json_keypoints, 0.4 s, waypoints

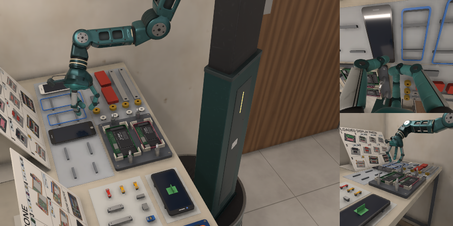R 266 390 67, -9 9 -99, 41 -90 -12, 31, tips 0 -27 152, -10 -6 134, -28 16 152. Base. Camera -661 1200 1030, 43 -64 -63, -82 -58 3
{"arm": {"points": [276.5, 379.9, 185.7, 255.5, 413.3, 69.6, 276.3, 367.3, 63.7], "thumb": [0.0, -27.5, 152.2], "index": [-9.6, -5.6, 133.6], "middle": [-28.2, 16.3, 151.9]}, "base": [0.0, 0.0, 0.000]}

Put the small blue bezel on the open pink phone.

{"arm": {"points": [316.2, 389.7, 158.0, 303.7, 412.8, 38.0, 327.3, 366.7, 37.9], "thumb": [0.0, -27.6, 152.3], "index": [-9.6, -5.8, 133.5], "middle": [-28.0, 16.8, 151.9]}, "base": [0.3, 0.0, 0.000]}
